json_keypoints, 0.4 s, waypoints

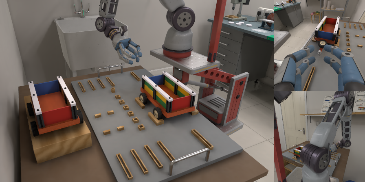R 602 55 150, -17 86 -49, 98 20 1, 24, tips 18 -20 147, 18 20 147, -18 20 146, -18 -19 147. Base. Camera 1171 926 546, -49 -73 -48, -83 55 1
{"arm": {"points": [622.1, -47.6, 208.0, 580.5, 51.1, 149.6, 623.6, 59.7, 150.0], "thumb": [18.1, -20.0, 146.7], "index": [18.4, 19.9, 146.6], "middle": [-18.4, 19.8, 146.4], "ring": [-18.4, -19.5, 146.7]}, "base": [0.0, 0.0, 0.000]}

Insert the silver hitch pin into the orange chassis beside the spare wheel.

{"arm": {"points": [623.9, -53.6, 229.6, 581.9, 45.2, 171.8, 625.1, 54.0, 172.1], "index": [18.4, 19.8, 146.7], "middle": [-18.4, 19.5, 146.7]}, "base": [-0.1, -0.1, 0.000]}
